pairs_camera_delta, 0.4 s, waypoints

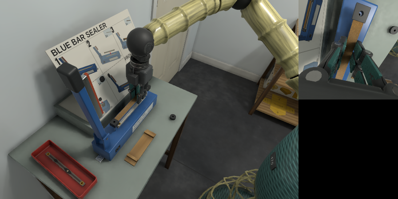R -45 -17 756, -8 69 72, 86 41 -30, 18. Camera 657, 8 -69 -72

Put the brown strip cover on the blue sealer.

position x=+0 y=+4 z=+3 rotation rx=+0.0 ry=-0.1 rz=+0.0 grip=-18
